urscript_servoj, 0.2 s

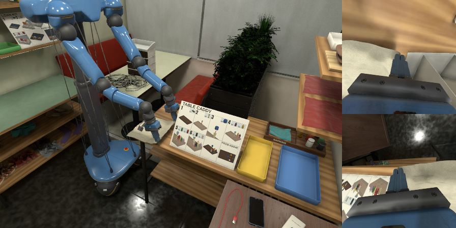R joints 0 31 54 -1 -65 -88, 689 -217 64, 35 -1 -94, -94 3 -35, 2. L joints -19 42 34 -7 -57 -70, 698 28 64, 35 -1 -94, 94 -3 35, 2. Torso joints 844. Base. Camera 1191 -1048 915, -37 74 -56, 89 46 2
servoj([-0.0029, 0.5437, 0.9424, -0.0132, -1.1338, -1.5368]) # right
rq_move(250) # right
servoj([-0.3295, 0.7398, 0.5906, -0.1207, -0.9940, -1.2223]) # left
rq_move(251) # left
set_torso([0.844])
set_base([0.000, 0.000, 0.0000])

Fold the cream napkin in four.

servoj([-0.0034, 0.5471, 0.9360, -0.0135, -1.1319, -1.5364]) # right
rq_move(255) # right
servoj([-0.3295, 0.7441, 0.5818, -0.1205, -0.9913, -1.2221]) # left
rq_move(255) # left
